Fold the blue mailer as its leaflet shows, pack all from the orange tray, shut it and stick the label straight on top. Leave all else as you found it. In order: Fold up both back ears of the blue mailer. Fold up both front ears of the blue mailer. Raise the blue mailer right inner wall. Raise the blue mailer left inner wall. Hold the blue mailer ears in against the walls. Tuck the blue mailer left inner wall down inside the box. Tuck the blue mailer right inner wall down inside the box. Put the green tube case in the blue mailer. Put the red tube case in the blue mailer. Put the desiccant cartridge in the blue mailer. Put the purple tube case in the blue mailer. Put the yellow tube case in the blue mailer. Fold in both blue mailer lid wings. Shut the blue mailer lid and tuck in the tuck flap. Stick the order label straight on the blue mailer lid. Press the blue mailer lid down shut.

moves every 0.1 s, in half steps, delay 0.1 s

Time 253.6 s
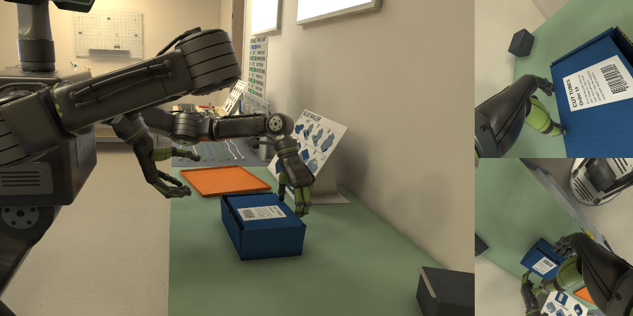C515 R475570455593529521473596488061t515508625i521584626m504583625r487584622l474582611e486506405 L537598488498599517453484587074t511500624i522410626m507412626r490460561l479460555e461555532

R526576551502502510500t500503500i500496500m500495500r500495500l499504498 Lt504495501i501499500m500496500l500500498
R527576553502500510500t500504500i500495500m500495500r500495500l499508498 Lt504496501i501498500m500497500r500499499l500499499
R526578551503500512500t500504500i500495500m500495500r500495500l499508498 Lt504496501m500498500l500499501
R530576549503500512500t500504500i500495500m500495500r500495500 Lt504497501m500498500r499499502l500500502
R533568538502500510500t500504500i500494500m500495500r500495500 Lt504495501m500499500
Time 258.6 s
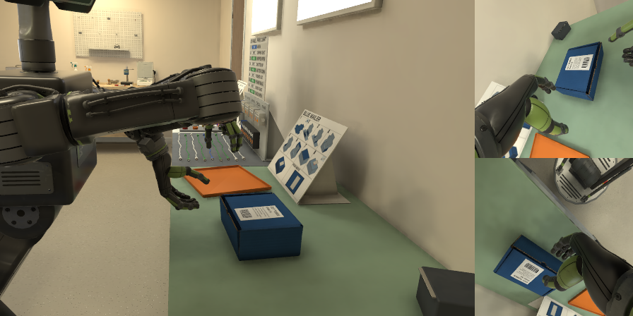C515 R477583471590539521462592491050t515514624i521579625m504579626r487580622l472582610e487517413 L489567526506600501415504553079t515500625i523406626m507406626r490460566l478461560e406544578

hold
hold
hold
hold
hold
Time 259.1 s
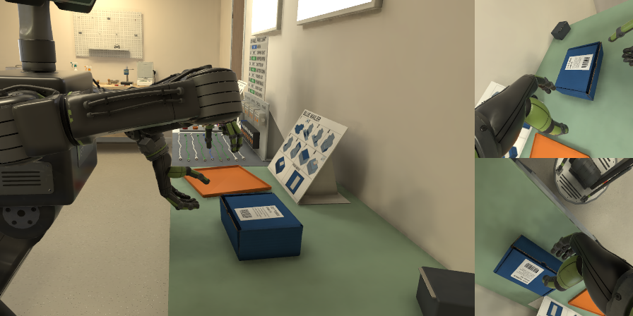C515 R477582471590539521462592491050t515514624i521579625m504579626r487580622l472582610e487517413 L489567526505600501415504553079t515500625i523406626m507406626r490460566l478461560e406544578

hold
hold
hold
hold
hold
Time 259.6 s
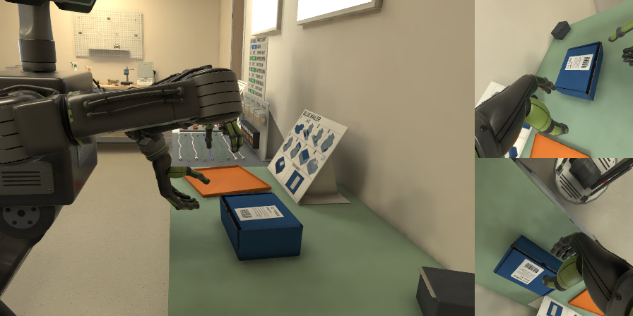C515 R477582471590539521462592491050t515514624i521579625m504579626r487580622l472582610e487517413 L489567526505600501415504553079t515500625i523406626m507406626r490460566l478461560e406544578

done
